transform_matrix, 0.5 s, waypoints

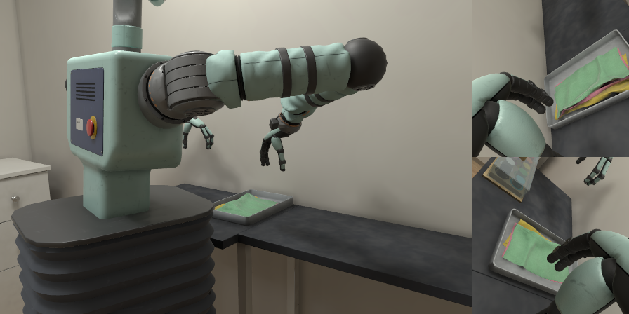R 405 -36 192, 1 0 -100, 9 100 0, 70, tips 12 -2 105, 18 80 105, 4 80 105. L 385 340 201, 1 0 -100, -62 78 -1, 70, tips 12 2 104, 17 -80 105, 3 -81 105. Base. Camera -342 -931 429, 56 81 -18, 82 -57 -2
right matrix: -0.996 0.090 0.007 0.405 0.090 0.996 0.000 -0.036 -0.007 0.000 -1.000 0.192; gripper: 0.070; thumb: 0.012 -0.002 0.105; index: 0.018 0.080 0.105; middle: 0.004 0.080 0.105
left matrix: -0.784 -0.621 0.012 0.385 -0.621 0.784 0.000 0.340 -0.009 -0.007 -1.000 0.201; gripper: 0.070; thumb: 0.012 0.002 0.104; index: 0.017 -0.080 0.105; middle: 0.003 -0.081 0.105
base: 0.000 0.000 0.000

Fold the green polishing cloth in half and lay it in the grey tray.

right matrix: -0.995 0.097 0.005 0.405 0.097 0.995 -0.005 -0.042 -0.006 -0.004 -1.000 0.193; index: 0.018 0.081 0.105
left matrix: -0.779 -0.627 0.004 0.381 -0.627 0.779 0.006 0.343 -0.007 0.002 -1.000 0.202; thumb: 0.013 0.002 0.104; index: 0.017 -0.081 0.105
